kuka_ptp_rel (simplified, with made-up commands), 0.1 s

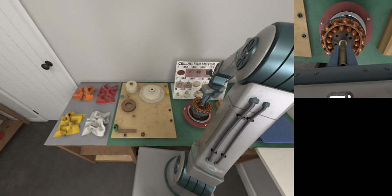R joints 18 14 -4 117 1 50 -39, 449 -153 197, 0 0 -100, 27 -96 0, 14. Torso joints 530. Base. Camera 0 157 717, 64 7 -77, 10 -99 0

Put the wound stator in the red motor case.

PTP_REL {A1 0.15, A2 1.05, A3 -0.03, A4 0.67, A5 0.13, A6 -1.72, A7 -0.29}
GRIP(0.2)
